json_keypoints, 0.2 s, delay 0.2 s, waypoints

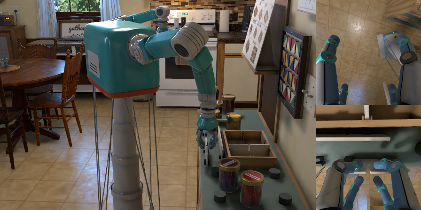R 187 -480 70, 0 1 -100, -97 -25 0, 32, tips 0 -23 123, 23 0 123, 0 23 123, -23 0 123. L 390 341 319, 0 0 -100, 53 -85 0, 126, tips 0 73 123, 73 0 123, 0 -73 123, -73 0 123. Base. Camera -526 -1585 687, 39 86 -32, 91 -42 -2
{"right": {"points": [187.0, -480.3, 190.4, 212.4, -472.9, 70.4, 161.7, -486.1, 70.3], "thumb": [0.0, -22.9, 122.6], "index": [22.8, 0.0, 123.1], "middle": [0.0, 22.9, 123.1], "ring": [-22.8, 0.0, 122.8]}, "left": {"points": [390.1, 341.2, 438.8, 428.2, 278.8, 318.9, 351.4, 403.0, 318.7], "thumb": [0.0, 72.7, 123.1], "index": [72.8, 0.0, 123.1], "middle": [0.0, -72.8, 123.1], "ring": [-72.8, 0.0, 123.1]}, "base": [0.0, 0.0, 0.000]}

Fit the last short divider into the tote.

{"right": {"points": [186.1, -480.4, 179.2, 209.3, -473.9, 59.3, 163.2, -485.9, 59.2], "thumb": [0.0, -19.5, 121.6], "index": [16.4, 0.0, 120.6], "middle": [0.0, 16.5, 120.6], "ring": [-16.7, 0.0, 120.7]}, "left": {"points": [390.8, 341.0, 438.7, 428.0, 278.2, 318.6, 352.7, 403.4, 318.7]}, "base": [0.0, -0.1, 0.000]}
